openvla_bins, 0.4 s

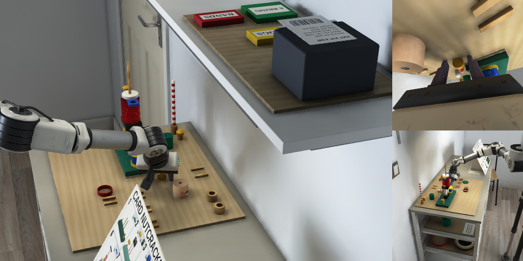R -99 132 1878, 6 46 89, -100 -3 8, 44. Base. Camera 1044, -1 -88 -48

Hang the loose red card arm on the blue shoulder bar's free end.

128 128 128 128 128 128 52 128 128 128
